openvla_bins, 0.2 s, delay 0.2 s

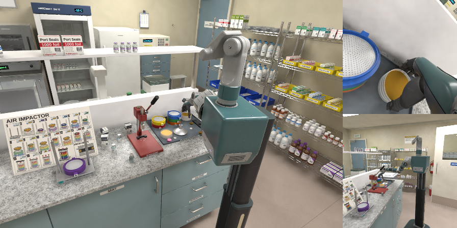R 124 -1 1667, -5 90 44, -44 -42 79, 84, tips 15 -4 124, 21 95 125, 4 95 125, -12 94 122, -28 95 107. Base. Camera 789, 5 -89 -45

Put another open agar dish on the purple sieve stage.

128 128 128 128 128 128 173 128 134 128 128 124 128 128 125 128 128 128 128 128 128 128 128 128 128
